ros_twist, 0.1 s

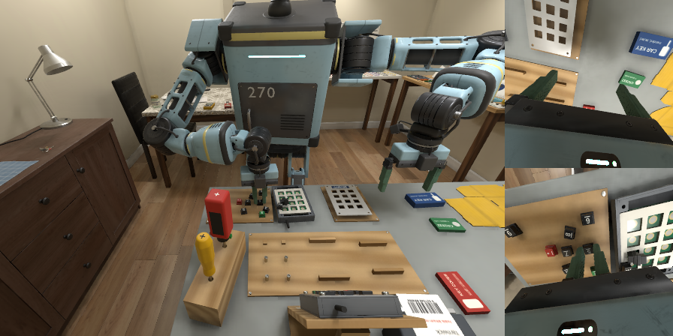R 327 -28 20, 1 1 -100, -23 97 1, 17. L 345 370 127, 1 -1 -100, -17 99 -1, 110. Base. Camera 901 62 510, -83 -16 -53, -17 98 -3

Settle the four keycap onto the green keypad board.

right_twist: {linear: {x: -0.001, y: -0.001, z: 0.070}, angular: {x: 0.00, y: 0.00, z: 0.00}}
right_gripper: {position: 0.017}
left_twist: {linear: {x: 0.000, y: 0.000, z: 0.000}, angular: {x: 0.00, y: 0.00, z: 0.00}}
left_gripper: {position: 0.110}
cmd_vel: {linear: {x: 0.000, y: 0.000}, angular: {z: 0.00}}
